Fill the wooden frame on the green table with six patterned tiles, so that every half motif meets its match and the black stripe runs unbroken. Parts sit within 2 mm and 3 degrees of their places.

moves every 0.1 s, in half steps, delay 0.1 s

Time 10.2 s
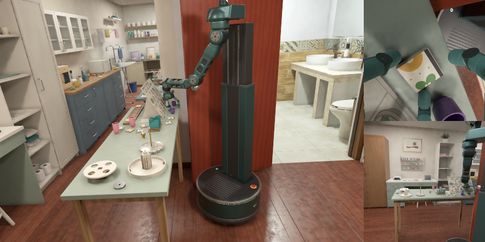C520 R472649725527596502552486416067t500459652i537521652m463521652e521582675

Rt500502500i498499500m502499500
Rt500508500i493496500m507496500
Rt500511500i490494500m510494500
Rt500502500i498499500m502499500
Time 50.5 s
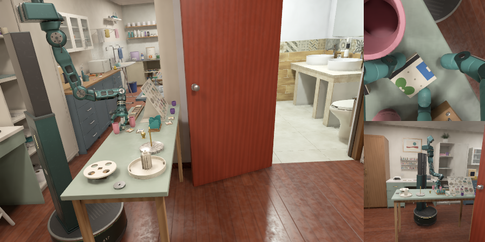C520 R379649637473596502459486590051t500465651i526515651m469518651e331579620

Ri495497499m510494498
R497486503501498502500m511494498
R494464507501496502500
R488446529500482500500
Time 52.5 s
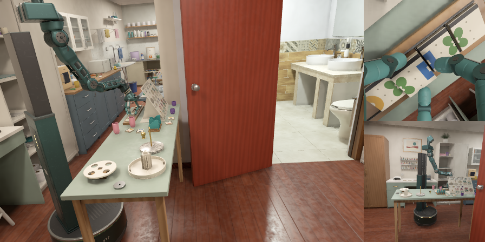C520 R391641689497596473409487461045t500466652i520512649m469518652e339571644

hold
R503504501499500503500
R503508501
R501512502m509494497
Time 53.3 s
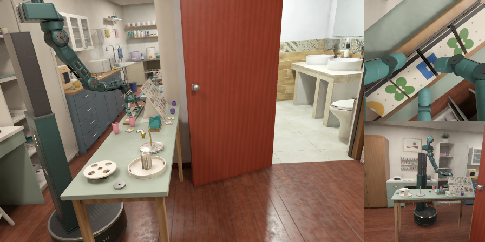C520 R391644689496596473409485461047t500465652i520512649m468518652e340570646

Rt500498500i503502500m498501500
Rt500496500i504502500m497502500
Rt500494500i511507502m494503500
Ri512507503m496502500
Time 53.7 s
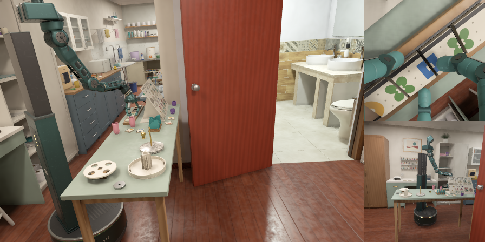C520 R391644689496596473409486461053t500462652i523514649m466520652e340570646

Ri511506503m498501500
hold
Ri503502501
R500484496
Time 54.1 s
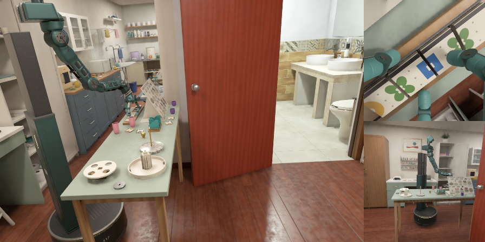C520 R391644689496596473409486461067t500458652i535520652m463521652e340570645

R501464491
R503450466506506498500
R504446433511512495500
R505446404512514493500
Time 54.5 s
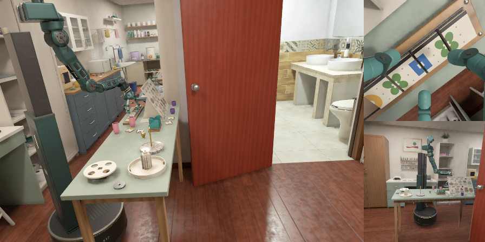C520 R391636684497597476408488463068t500458652i536521653m463521652e338573641

R508448390509516492500
R507452384505518491500
R507458382501518491500
R506470380495518493500
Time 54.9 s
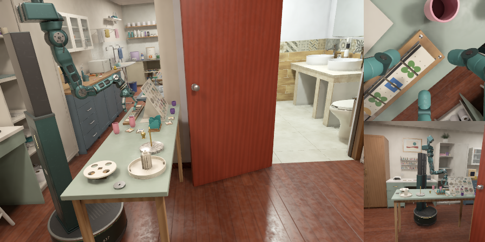C520 R393625661501599483403496474068t500458652i536521653m463521652e329579624

R505484378490518498500
R509504379486518502500
R514524383481518506500
R522544404479516513500
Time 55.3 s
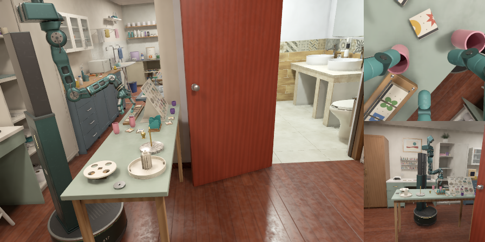C520 R394623635499597476401496488068t500458652i536521653m463521652e322580615

R534558431483512516500
R538554462489508515500
R534542483495504513500
R521524493
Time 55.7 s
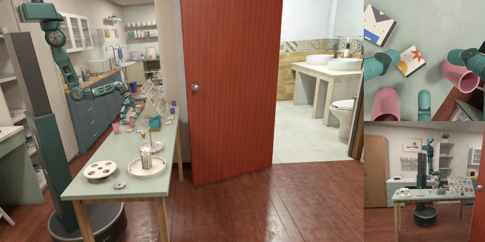C520 R401634622485593467401483497068t500458652i536521653m463521652e328579617

R507508497
R500500500500500500500
hold
hold
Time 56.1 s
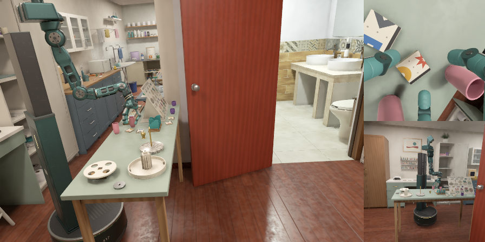C520 R402636621483593467402481497068t500458652i536521653m463521652e332579618

R494510500
R484522498
R479534496
R480540498
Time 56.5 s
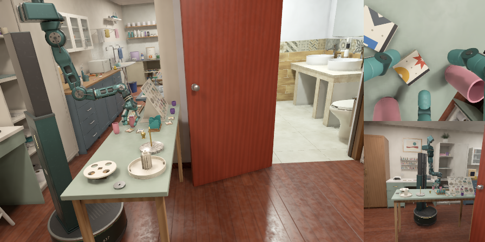C520 R400639621483593467402481497068t500458652i536521653m463521652e331579618

R486542497
R496538500i499499500m501499500
R500528500t500506501i494496500m506497500
R500516500t500511501i490494500m510494500
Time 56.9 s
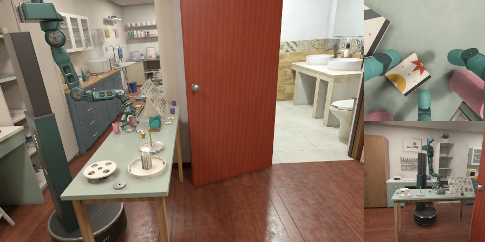C520 R398647621483593467402481497067t500458652i535520653m463521652e329579617

R500508500499500498500t500511500i495497500
Rt500505500i495497500m504497500
Rt500502499i498499499m503498499
Rt500506498i493496498m507496498
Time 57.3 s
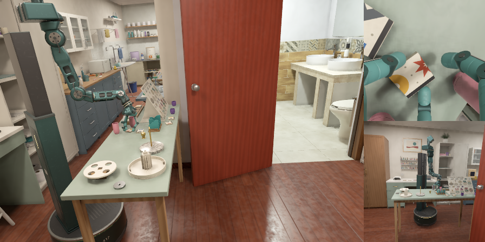C520 R398648621484593467402482497052t500465653i528516653m470518653e329579617

Rt500509497i490494496m511494496
Rt500510497
Rt500510497i493496497m512493496
R497488499i497498499
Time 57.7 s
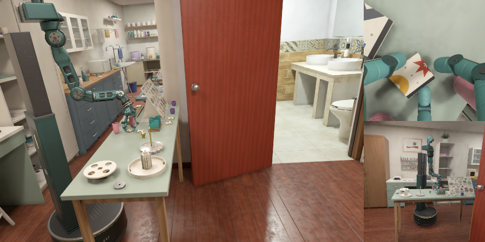C520 R398649621484593467402482497044t500466652i519511649m470517652e329579617

R498466496
R509440485507504491500
R515424468515510479500
R500412485521512478500
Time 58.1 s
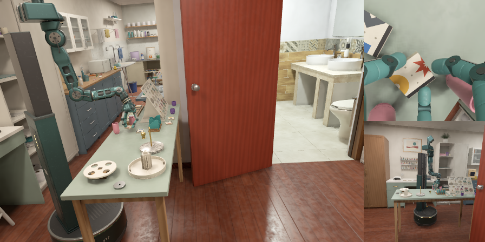C520 R399640619488595470401487499042t500466652i517510648m470517652e327580616

R477406523522510486500
R453416553514504496500
R434434569500496506500
R429450569488492514500
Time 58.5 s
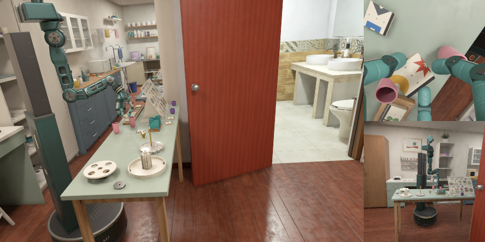C520 R393621624495598483400496503042t500466652i517510648m470517652e319580613

R433460561482490519500
R446470547481492517500
R460478534482494514500
R476488521489496509500
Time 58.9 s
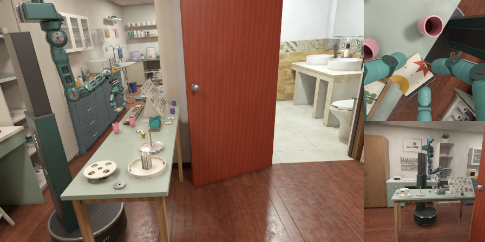C520 R380613636487595470401485498042t500466652i517510648m470517652e320580615

hold
hold
hold
B501500498
B505500491
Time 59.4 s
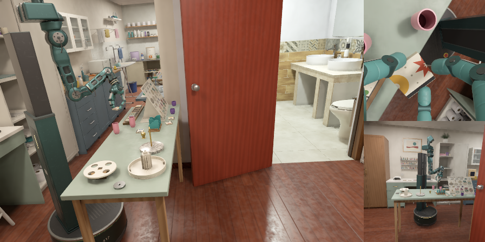C520 R378612637484593467402482497042t500466652i517510648m470517652e322580617

B512500477
B520499462
R505502502 B528499449
R505502502498502501500 B533498439
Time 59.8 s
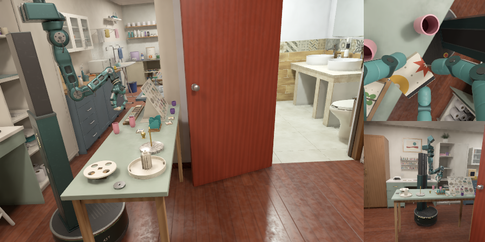C520 R383612636483593468402483503042t500466652i517510648m470517652e327580619

R505502502 B537498431
B540497427
B541497426
B540497427
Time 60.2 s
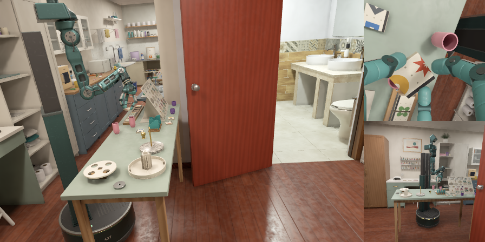C520 R401612630476593472404482523042t500466652i517510648m470517652e343580624

B537497432
B533498439
B528498449
B522499461
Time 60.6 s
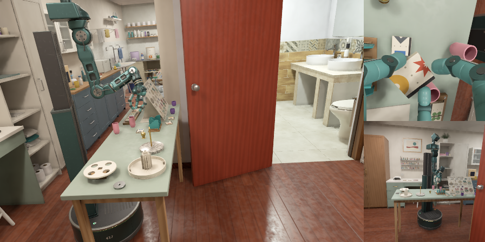C520 R419612619470593477411482543042t500466652i517510648m470517652e360580626

R496498499 B515499475
B507499489
R496498502
hold
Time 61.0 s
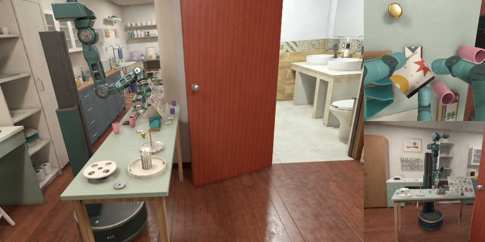C520 R425612613469593480415482550042t500466652i517510648m470517652e367580625

hold
R500500500500498500500
hold
hold
